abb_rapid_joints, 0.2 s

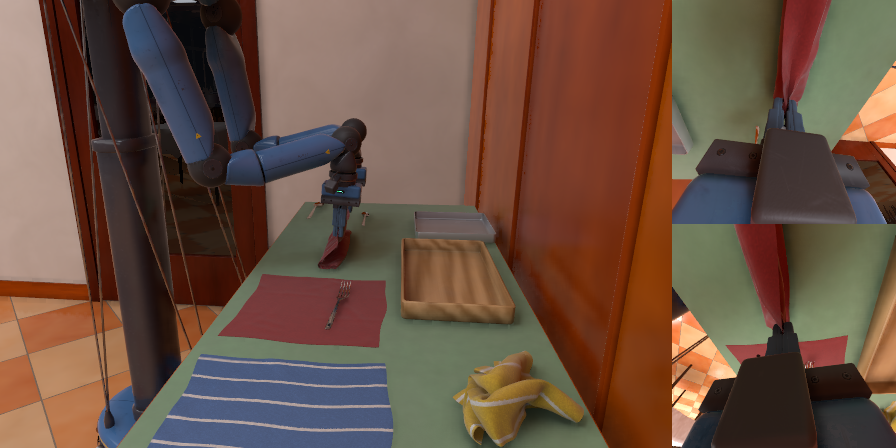R joints -27 11 92 2 -107 -62, 436 -22 94, -8 0 -100, 100 1 -8, 3. L joints -1 2 103 0 -110 -88, 430 208 94, -8 0 -100, -100 -1 8, 7. Torso joints 728. Base. Camera 597 -1183 468, -14 95 -29, 99 14 -1
T_ROB_R: MoveAbsJ [-27.4,10.7,92.1,2.2,-107.1,-62.5], vmax, fine, tool0;
T_ROB_R: g_MoveTo 3.3;
T_ROB_L: MoveAbsJ [-1.1,2.3,102.5,0.3,-109.5,-88.0], vmax, fine, tool0;
T_ROB_L: g_MoveTo 7.4;
Set_torso [728.4];
Set_base [0.0,0.0,0.0];

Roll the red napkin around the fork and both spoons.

T_ROB_R: MoveAbsJ [-25.7,14.6,85.1,3.1,-106.2,-64.0], vmax, fine, tool0;
T_ROB_R: g_MoveTo 6.0;
T_ROB_L: MoveAbsJ [-1.0,6.4,95.9,0.4,-109.3,-88.2], vmax, fine, tool0;
T_ROB_L: g_MoveTo 6.7;
